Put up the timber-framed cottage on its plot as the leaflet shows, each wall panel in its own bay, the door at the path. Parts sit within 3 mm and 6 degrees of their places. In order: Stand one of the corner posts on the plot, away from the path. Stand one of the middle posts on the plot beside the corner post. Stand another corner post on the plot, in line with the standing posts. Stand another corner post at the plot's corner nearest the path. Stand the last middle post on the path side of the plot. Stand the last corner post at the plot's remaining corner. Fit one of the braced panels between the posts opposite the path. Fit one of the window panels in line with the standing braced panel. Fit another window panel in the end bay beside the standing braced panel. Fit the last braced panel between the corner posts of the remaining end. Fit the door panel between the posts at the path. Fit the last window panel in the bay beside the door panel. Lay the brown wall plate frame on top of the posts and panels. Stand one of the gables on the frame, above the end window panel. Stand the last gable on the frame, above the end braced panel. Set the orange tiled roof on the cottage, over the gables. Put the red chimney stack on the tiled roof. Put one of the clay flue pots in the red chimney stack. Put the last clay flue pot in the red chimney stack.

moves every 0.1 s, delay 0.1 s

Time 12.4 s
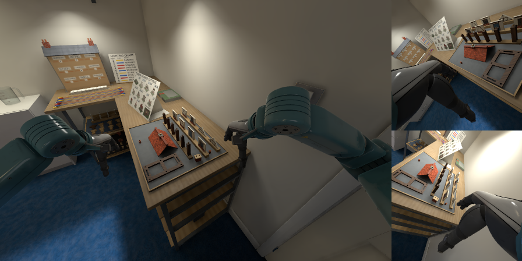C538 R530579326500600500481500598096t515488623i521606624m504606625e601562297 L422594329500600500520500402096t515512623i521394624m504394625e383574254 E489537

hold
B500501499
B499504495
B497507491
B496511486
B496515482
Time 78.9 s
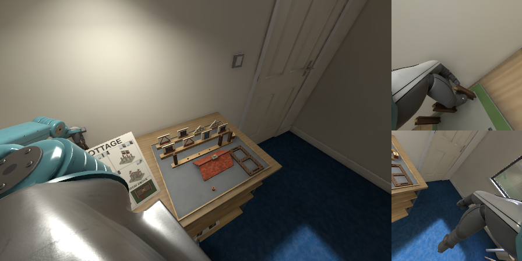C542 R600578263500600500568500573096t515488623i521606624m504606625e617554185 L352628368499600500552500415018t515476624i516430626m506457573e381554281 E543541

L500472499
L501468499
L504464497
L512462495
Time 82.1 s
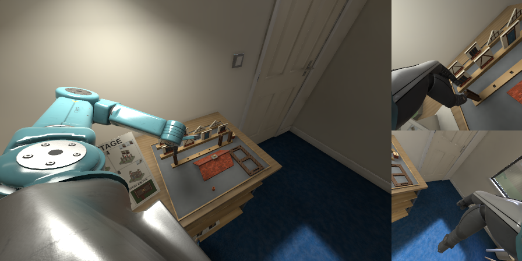C542 R600578263500600500568500573096t515488623i521606624m504606625e617554185 L472622353500600500545500411018t515476624i516430626m506456574e414551332 E543541

L500500500
hold
hold
L500506500
L501512500500499500500e507501504
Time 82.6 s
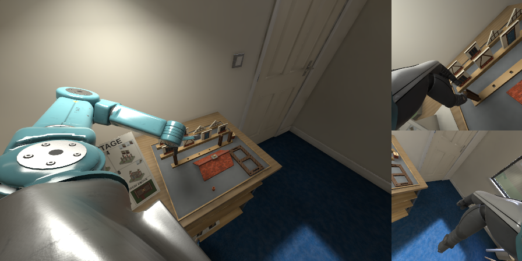C542 R600578263500600500568500573096t515488623i521606624m504606625e617554185 L472622353500600500545500411018t515476624i516430626m506456574e414551332 E543541

L501517500e506503504
L501518501
L500518499
L499514499
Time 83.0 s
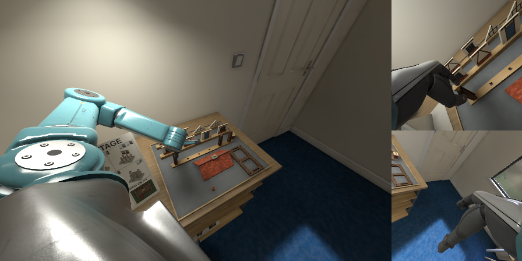C542 R600578263500600500568500573096t515488623i521606624m504606625e617554185 L472630353500600500546500411018t515476624i516430626m506456574e417553334 E543541

L500508500
hold
L500500500
hold
Lt500498500i500505499
Lt500495500i500507499
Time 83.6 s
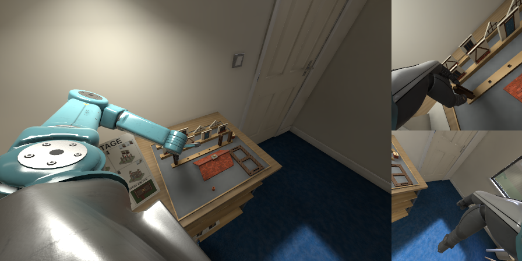C542 R600578263500600500568500573096t515488623i521606624m504606625e617554185 L472633353500600500546500411018t515476624i516430626m506456574e418554334 E543541

hold
Lt500496500i500504500
Lt500496500i500503500
Lt500496500i500503500
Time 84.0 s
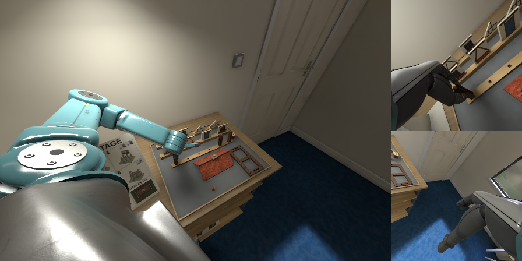C542 R600578263500600500568500573096t515488623i521606624m504606625e617554185 L472632353500600500546500411010t515471624i516437625m506456574e418554334 E543541

Lt500496500i500504500
Lt500496500i500504500
Lt499498500i500504500
Lt500496499i500503499
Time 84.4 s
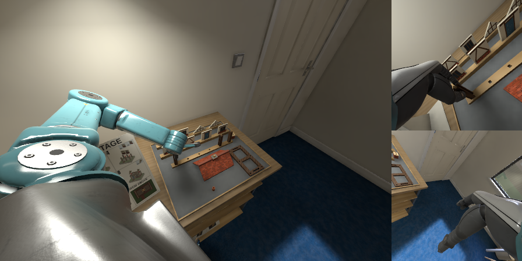C542 R600578263500600500568500573096t515488623i521606624m504606625e617554185 L472632353500600500546500411005t516468625i516440625m506456574e418554334 E543541

Lt500491497i501508497m500500497
Lt501487495i502511495
L500499500t501488496i502511496m500500497
L500493500t501487496i502512496m500500497
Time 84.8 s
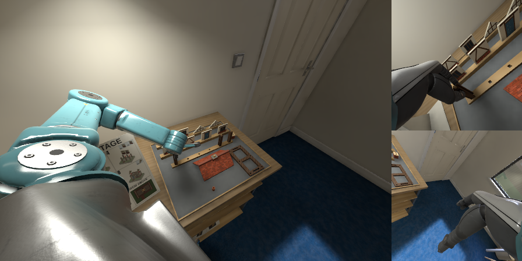C542 R600578263500600500568500573096t515488623i521606624m504606625e617554185 L472632353500600500546500411003t515466624i516441625m506456572e418554334 E543541

L500485500m500500497
L500478500m500500497
L499473501
L495468503500501500500m500500497
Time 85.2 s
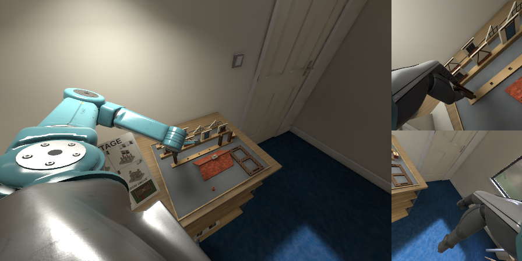C542 R600578263500600500568500573096t515488623i521606624m504606625e617554185 L472627353500600500546500411002t515466624i516441625m507456569e416552333 E543541

L487465506500503500500
L474468511499507500500
L463472517499510500500t502488497m500500497
L456478519499511500500
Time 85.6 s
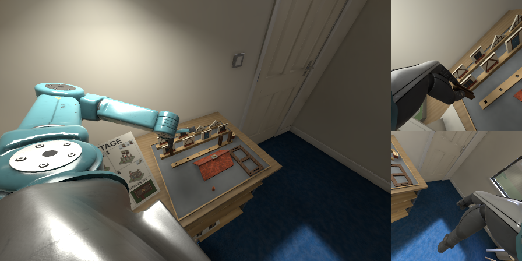C542 R600578263500600500568500573096t515488623i521606624m504606625e617554185 L466613355500600500541500409002t515466624i516441625m507456566e406545327 E543541

L453484519500511500500e460481452
L451489518500512500500m500499498e467485451
L449492517500512499500e473485452
L448494515500511499500e480485456
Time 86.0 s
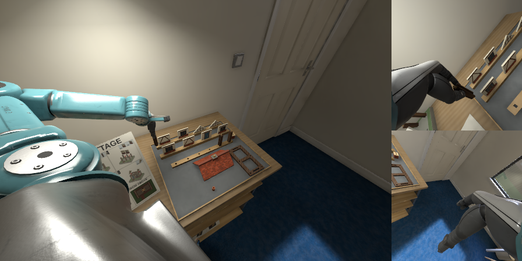C542 R600578263500600500568500573096t515488623i521606624m504606625e617554185 L447605363500600499526499403002t516466624i516441625m507456563e390537308 E543541

L447496513500510500500e487486464
L447498511500510500500e491488469
L447499509499509500500e493487473
L446501506499508500500
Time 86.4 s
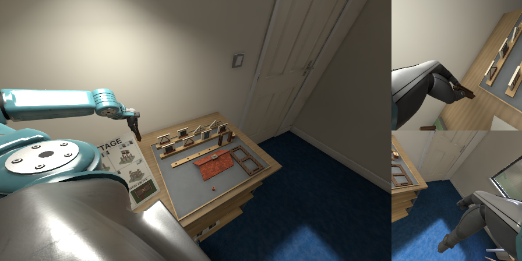C542 R600578263500600500568500573096t515488623i521606624m504606625e617554185 L424604369501600498510498401003t516466624i516441625m507455562e383531291 E543541

L446502504500507500500
L446503500501505501500
L446504497501504501500e498498487
L447505494e496507486
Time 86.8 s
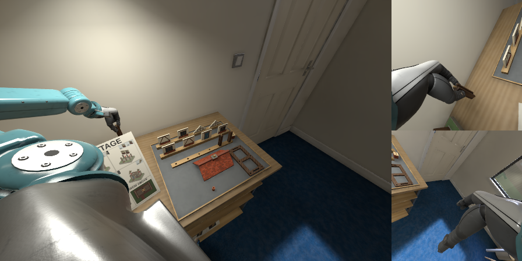C542 R600578263500600500568500573096t515488623i521606624m504606625e617554185 L401604371500600498500498400003t516466624i516441625m507455562e382525284 E543541

L448506491e495513485
L448506487500499500500e494519483
L449507484500497500500
L450508480500495501500
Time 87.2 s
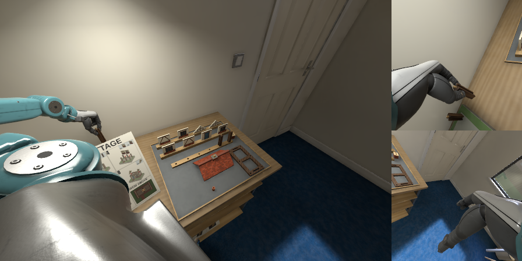C542 R600578263500600500568500573096t515488623i521606624m504606625e617554185 L379607367501600498499498400003t516466624i516441625m507455562e380531277 E543541

L452509478500494501500
L454509475500492501500
L455510472500490501500
L456510470500488500500
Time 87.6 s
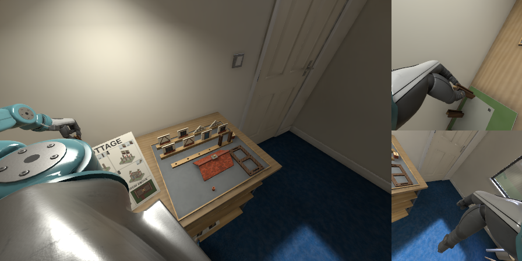C542 R600578263500600500568500573096t515488623i521606624m504606625e617554185 L358610358500600499509499400003t516466624i516441625m507455562e379539270 E543541

L458510468501487500500
L460511466501486501500
L461512465500485501500
L464514464500484501500
